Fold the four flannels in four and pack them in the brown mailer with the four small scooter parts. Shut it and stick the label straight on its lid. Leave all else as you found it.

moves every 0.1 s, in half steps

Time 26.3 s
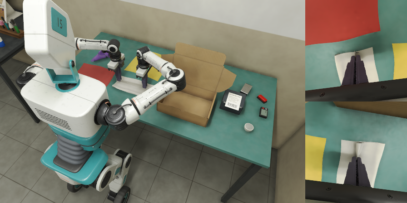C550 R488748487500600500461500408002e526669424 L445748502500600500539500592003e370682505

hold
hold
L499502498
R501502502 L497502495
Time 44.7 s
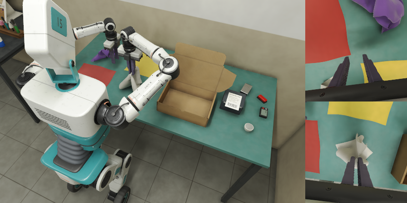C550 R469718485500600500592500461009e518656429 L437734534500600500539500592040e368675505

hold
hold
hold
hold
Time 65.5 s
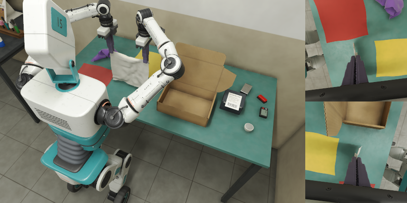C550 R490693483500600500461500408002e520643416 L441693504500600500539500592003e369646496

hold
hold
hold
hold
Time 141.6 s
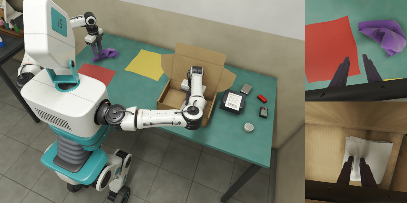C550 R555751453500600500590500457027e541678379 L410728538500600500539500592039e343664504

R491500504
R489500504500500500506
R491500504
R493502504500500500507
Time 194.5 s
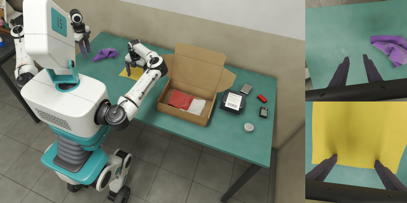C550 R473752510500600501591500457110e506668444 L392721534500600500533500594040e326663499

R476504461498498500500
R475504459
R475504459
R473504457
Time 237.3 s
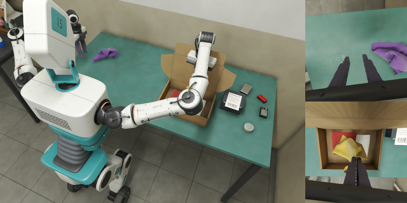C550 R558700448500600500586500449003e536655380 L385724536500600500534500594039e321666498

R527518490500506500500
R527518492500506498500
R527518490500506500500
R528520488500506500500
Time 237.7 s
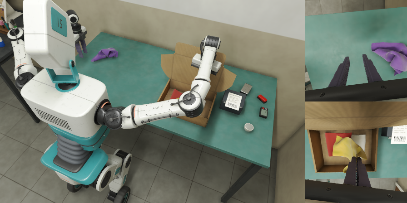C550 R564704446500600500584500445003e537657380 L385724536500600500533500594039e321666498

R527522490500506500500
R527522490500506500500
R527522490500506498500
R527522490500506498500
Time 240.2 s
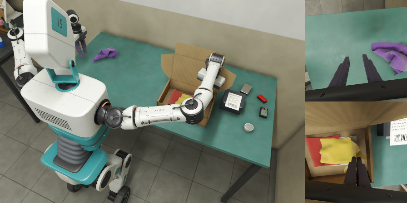C550 R572724444500600500579500439003e539665377 L385724536500600500534500594039e321665498

R474498512500496500500
R472498514500496500500
R472498514502496500500
R472500516501496502500
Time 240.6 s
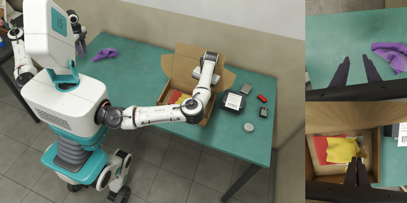C550 R566724447500600500581500441003e539665377 L385724536500600500534500594039e321666498

R470502515500496502500
R467504517500494500500
R467508519500494500500
R469512519
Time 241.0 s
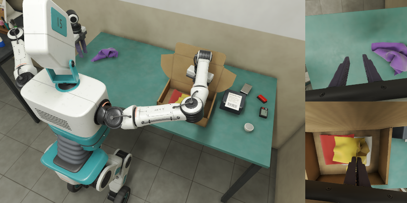C550 R559725451500600500583500444003e539664378 L385724536500600500533500594039e321666498

R469514519500496502500
R469516517500494500500e498494508
R472520516
R473522516502498500500
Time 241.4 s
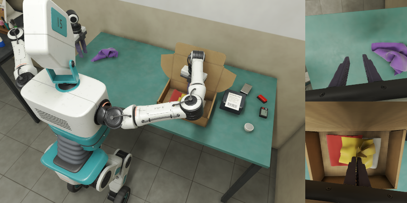C550 R553729455500600500585499447003e539664381 L385724536500600500533500594039e321666498

R475528517e504514509
R478530515e504516509
R481532512500498500500
R481530512
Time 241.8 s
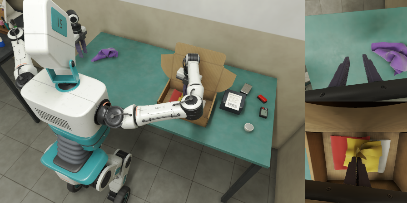C550 R548736458500600500585500448003e539666383 L385724536500600500533500594039e321666498

R486528509
R488526507
R488524507
R490522506
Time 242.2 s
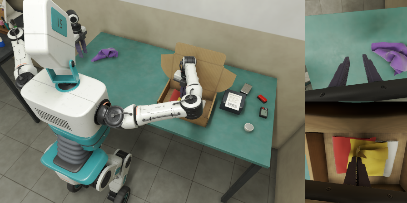C550 R545741459500600500585500448003e539667385 L385724536500600500533500594039e321666498

R493520504
R495520503
R497512503
R498504501
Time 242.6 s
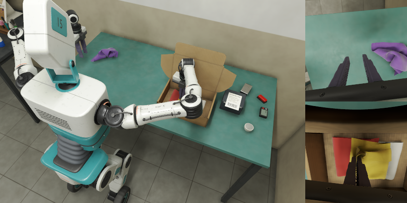C550 R544745460500600500585500448003e539668386 L385724536500600500533500594039e321666498

hold
hold
hold
R507484496500498500500
R514468491
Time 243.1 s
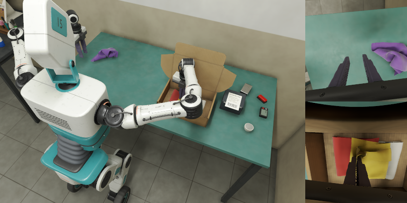C550 R544743460500600500586500448003e539668385 L385724536500600500533500594039e321666498

R517462490500498500500
R517464490500496500500
R514464491
R515464489498498500500
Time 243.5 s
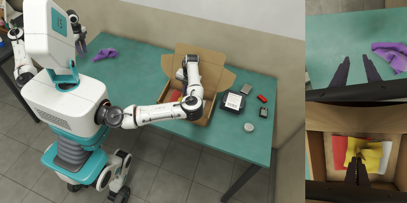C550 R548735458500600501587500450003e539667382 L385724536500600500533500594039e321666498

R515462487498498500500
R515460489500498500500
R515462489500496500500
R517462490e497484497
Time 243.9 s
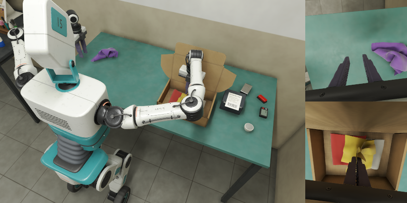C550 R551727455500600500588500452003e539666381 L385724536500600500533500594039e321666498

R515460489500498500500
R513458489500498500500
R509460490498498500500
R504460493
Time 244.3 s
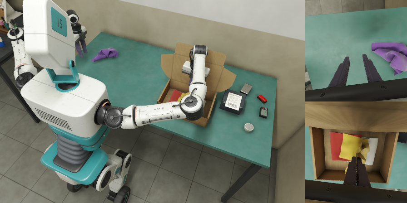C550 R554718453500600500588500453003e538663380 L385724536500600500533500594039e321666498

R499458494500498500500
R497458495500496500500
R493458496
R488456497500498500500
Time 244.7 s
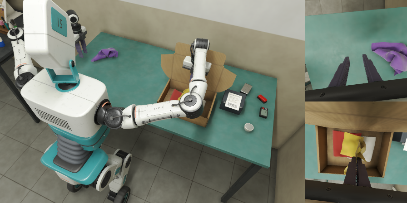C550 R554709452500600500589500455003e538660381 L385724536500600500533500594039e321666498

R488456499500498500500
R488456499500498500500
R486460497500498500500
R486460497500498500500e493478504
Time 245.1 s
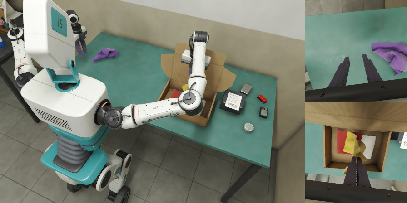C550 R551699451500600500590500456003e537657381 L385724536500600500533500594039e321666498

R488460499500496500500
R490464500
R490466498
R490466498
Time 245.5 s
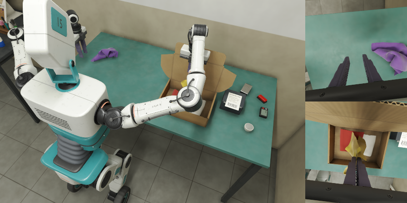C550 R548691451500600500591500458003e535653383 L385724536500600500533500594039e321665498

R488466497500498500500
R488470499
R494482501
hold
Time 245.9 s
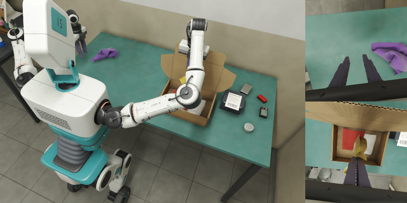C550 R546685451500600500591500458003e534651384 L385724536500600500533500594039e321665498

hold
hold
hold
hold
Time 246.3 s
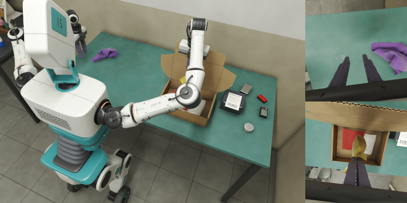C550 R546685451500600500591500458003e534651384 L385724536500600500533500594039e321665498

hold
hold
hold
hold
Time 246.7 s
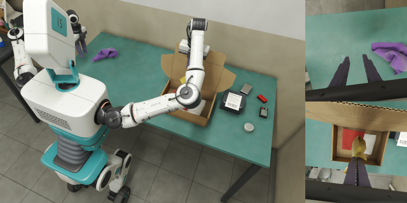C550 R546685451500600500591500458003e534651384 L385724536500600500533500594039e321665498

hold
hold
hold
hold
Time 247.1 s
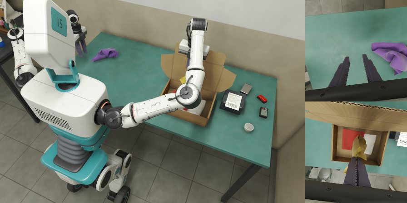C550 R546685451500600500591500458003e534651384 L385724536500600500533500594039e321665498

hold
hold
hold
hold
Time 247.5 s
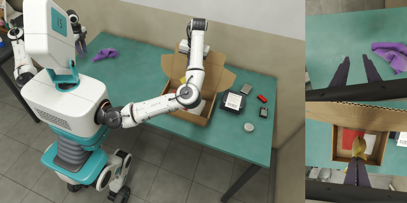C550 R546685450500600500591500458003e534651384 L385724536500600500533500594039e321665498

hold
hold
R484488506
R470476513
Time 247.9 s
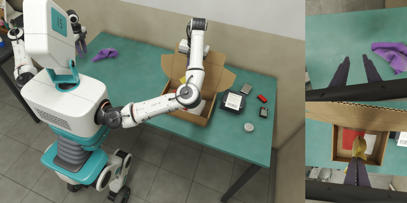C550 R545684451500600500591500458003e534650384 L385724536500600500533500594039e321665498

R463472518e486474515
R463474518e484472515
R463476518e486476515
R463478518e488480518
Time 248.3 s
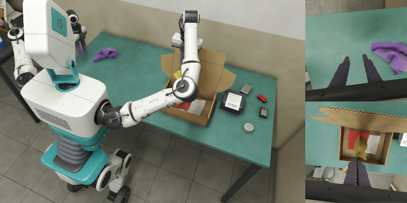C550 R537678455501600500591499458003e531645388 L385724536500600500533500594039e321666498

R460480519e488482518
R458482519e488484518
R456486520500498502500e487484520
R454488520
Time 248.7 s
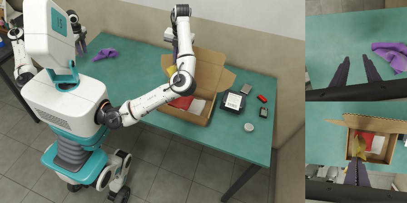C550 R528675459500600500591500459003e528641392 L385724536500600500533500594039e321666498

R453488524
R451488523e479476520
R449488523500498500500e474470514
R449488523e476474515
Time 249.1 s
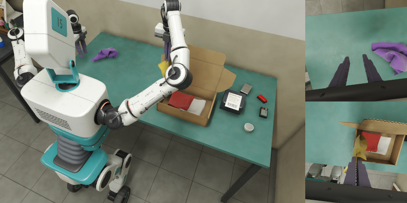C550 R517672464500600500591500459003e523636396 L385724536500600500533500594039e321666498

R454492520e482484516
R459498517501498502500e486490515
R464504514
R466512512500496500500
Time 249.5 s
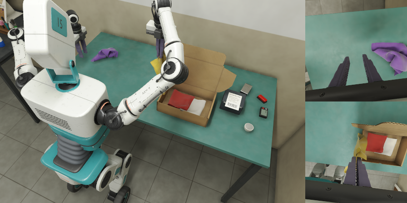C550 R508671468500600500592500460003e520633399 L385724536500600500533500594039e321666498

R469522511500496500500
R469532509500496500500
R471538508
R472542506500496500500
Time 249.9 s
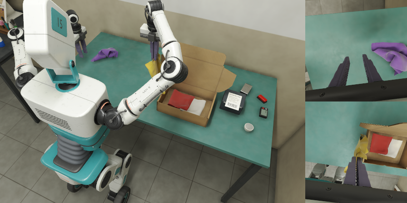C550 R501678470500600500593500463003e520634401 L385724536500600500533500594039e321666498

R474544506501496502500
R474546506501496502500
R476542507500496500500e501502506
R476538507500496500500
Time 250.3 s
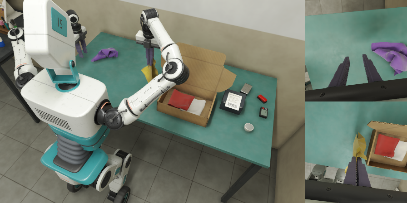C550 R496688471500600500594500466003e521636402 L385724536500600500534500594039e321666498

R474532506
R476530507
R475526509
R475524509
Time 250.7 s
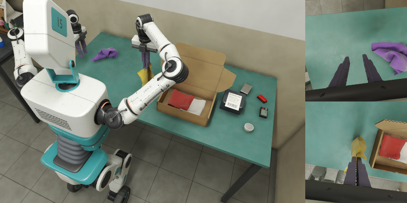C550 R490694473500600500594500466003e521637405 L385724536500600500533500594039e321666498

R475520509
R473516508
R472514506
R472514506
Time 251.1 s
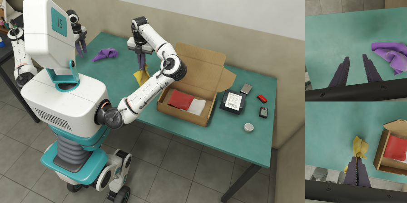C550 R484698474500600500594500466003e520637408 L385724536500600500533500594039e321666498

R471514508
R469514509
R469512509
R469512509
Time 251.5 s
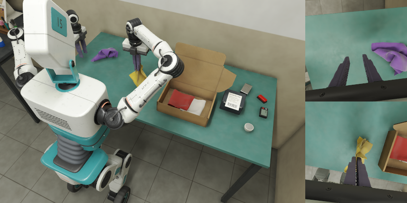C550 R478701476500600500594500466003e517637412 L385724536500600500533500594039e321666498

R467514509
R467516509
R467518511
R467520511
